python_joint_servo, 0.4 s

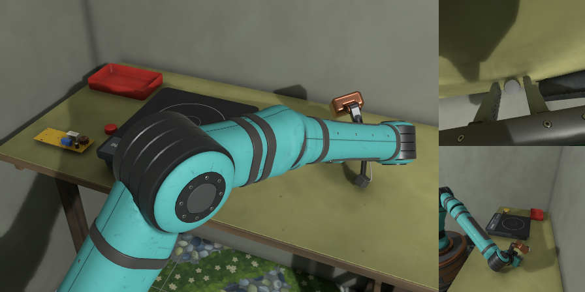R joints 8 32 81 59 78 -111, 953 58 12, 10 83 -54, -99 12 0, 36. Base. Camera 175 -365 639, 57 56 -59, 71 -70 1
arm.servo_j([0.146, 0.558, 1.420, 1.028, 1.368, -1.933])
arm.gripper.move(0.036)
base.move(0.000, 0.000, 0.000)

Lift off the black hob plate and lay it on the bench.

arm.servo_j([0.151, 0.555, 1.416, 1.025, 1.375, -1.928])
